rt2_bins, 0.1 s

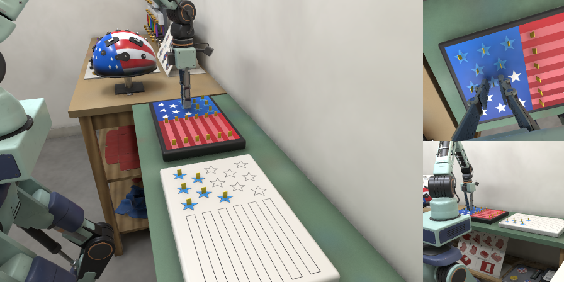R 501 256 57, 0 0 -100, 0 -100 0, 24. Base. Camera 331 -677 442, 23 84 -50, 96 -27 -1

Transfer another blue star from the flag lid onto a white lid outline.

0 128 128 128 128 128 128 255 128 128 128
